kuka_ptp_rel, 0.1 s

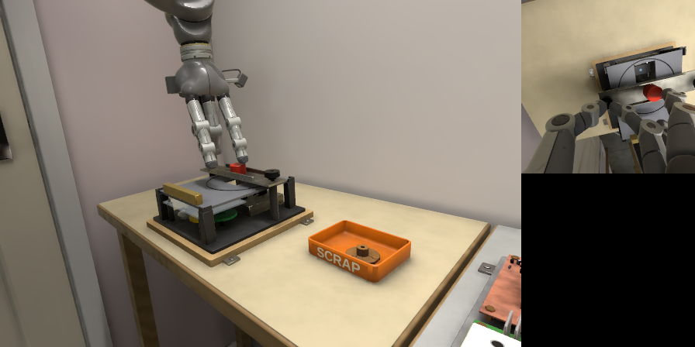R joints -48 29 -53 99 1 76 86, 586 62 922, -1 -4 -100, -48 -88 4, 3, tips 0 -14 176, 30 98 175, 0 12 179, -30 101 174. Torso joints 626. Camera 138 -383 1028, 79 56 -25, 57 -82 -7

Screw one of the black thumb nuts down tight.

PTP_REL {A1 -2.08, A2 2.05, A3 -3.44, A4 -0.17, A5 1.96, A6 1.45, A7 10.36}
GRIP(0.0)
